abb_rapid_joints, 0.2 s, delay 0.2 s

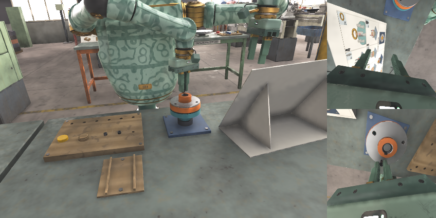R joints 110 -19 -108 91 -97 81 -127, 286 148 121, -1 -3 -100, 48 -88 2, 11. L joints 87 77 -66 115 145 -128 -5, 386 375 242, 1 -9 -100, -100 -2 0, 59. Torso joints 371. Base. Camera 1065 1 408, -90 8 -43, 11 99 -5
T_ROB_R: MoveAbsJ [110.3,-19.4,-108.4,91.4,-97.5,81.0,-126.8], vmax, fine, tool0;
T_ROB_R: g_MoveTo 10.6;
T_ROB_L: MoveAbsJ [87.3,77.4,-65.6,115.0,145.1,-127.9,-4.6], vmax, fine, tool0;
T_ROB_L: g_MoveTo 59.5;
Set_torso [371.0];
Set_base [0.0,0.0,0.0];

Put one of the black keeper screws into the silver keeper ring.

T_ROB_R: MoveAbsJ [109.8,-19.5,-108.9,91.5,-97.9,80.4,-126.1], vmax, fine, tool0;
T_ROB_R: g_MoveTo 0.3;
T_ROB_L: MoveAbsJ [87.3,77.4,-65.6,115.0,145.1,-127.8,-4.6], vmax, fine, tool0;
